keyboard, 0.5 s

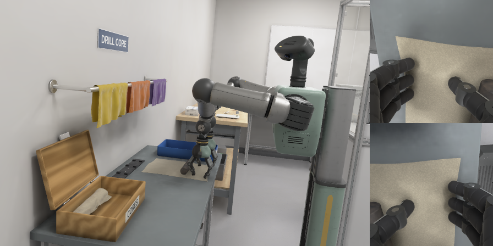R 149 511 1684, 1 100 0, 98 -1 -21, 44, tips 0 -32 145, 23 30 147, 0 30 147, -23 30 146. L 112 515 1535, 1 100 0, -98 1 22, 44, tips 0 31 145, 23 -30 147, 0 -30 146, -23 -30 147. Base. Camera 534, 1 17 98, 100 -7 0

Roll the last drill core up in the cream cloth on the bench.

R> f7 L> f4 x1
